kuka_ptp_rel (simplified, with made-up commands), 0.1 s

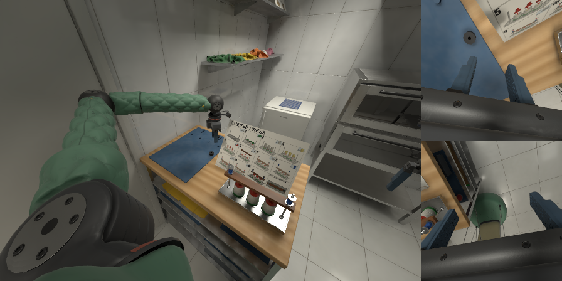R joints 92 53 -81 118 -84 99 -114, 670 -213 1200, 0 0 -100, 0 -100 0, 110. L joints 106 78 -110 114 -89 84 -2, 654 507 1083, 0 -1 -100, -61 -79 1, 45. Torso joints 764. Base. Head 42 34. Camera 128 62 1541, 61 55 -57, 67 -74 0

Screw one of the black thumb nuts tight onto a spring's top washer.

L: PTP_REL {A1 -1.46, A2 -0.25, A3 -0.25, A4 -1.84, A5 -0.57, A6 -1.50, A7 -1.52}
